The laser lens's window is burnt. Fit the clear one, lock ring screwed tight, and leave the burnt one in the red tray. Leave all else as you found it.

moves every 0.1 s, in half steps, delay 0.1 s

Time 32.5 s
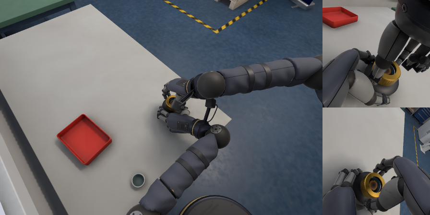C560 R516638336500600499446501584065t515507625i524587626m506587626r490540561l479539555e613585328 L516647334491559580599500511078t515501624i523407625m506408626r490457556l478458551e493624239

R500498500501610498500t500504500i500496500m500495500r500500504l500500503
R500498500501612498500t500504500
R498500499501590498500i500496500m500495500
R500500497501546498500t500503500i500496500m500496500
R501498498501492498500i500499500m500498500e502490501
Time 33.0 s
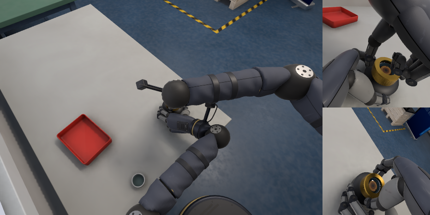C560 R516637336499600500534500594059t515510625i524584626m506583626r490540566l478539559e590586320 L516647334492559580599500511078t515501624i523407625m506408626r490457556l478458551e493624239

R502500501501436498500t501515498i500493499m500492498r500500498l501500499e553486527
R502500501500402500500t502529494i499486498m500485496r500500497l501500497
R503500500498392499500t501532493i499485498m500484496e593496536
R501500498498390499500t500528494i499485498r500500497
R500500500500390500500t499519497i499489499m500488498r500500497l501500498e588502522
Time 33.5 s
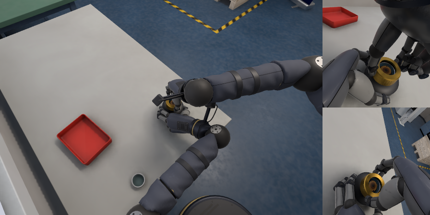C560 R516637336500600500464500593052t517514624i524581625m506581625r490540563l479539557e603584326 L516647334491559580599500511078t515501624i523407625m506408626r490457556l478458551e493624239

R500500500499394502500t499513499i499492500m500491499l501501498
R500500500499406502500t499510499i499494500m500493499r500500497l500500498e553498508
R500500500499416502500t499507499i500496500m500494499l500500498
R502500501499444502500t500504500i500498500m500498500r500500499l500500499
R502500501499478502500t500501500i500501500m500501500r500500501l500500501
